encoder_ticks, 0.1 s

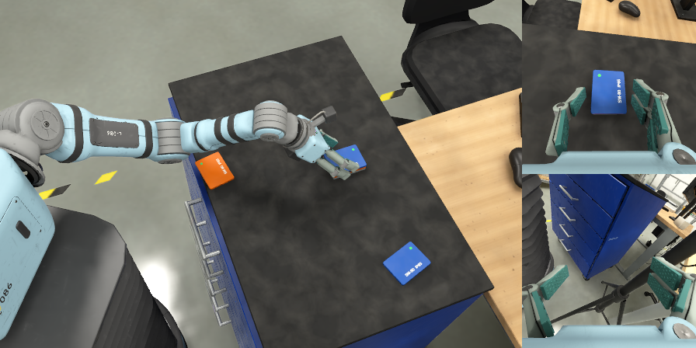R joints 23 39 41 101 -92 46, 414 -323 766, 31 86 -41, 91 -14 39, 120. L joints 35 31 88 14 -83 -149, 563 445 900, 62 28 -74, 54 -83 13, 75. Torso joints 280. Camera 544 -219 1900, -12 50 -86, 97 23 0
2314,2490,2513,3197,1004,2567,120,2450,2396,3047,2208,1099,352,75,280

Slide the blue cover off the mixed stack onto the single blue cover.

2314,2490,2512,3196,1004,2566,120,2450,2395,3045,2208,1100,351,68,280
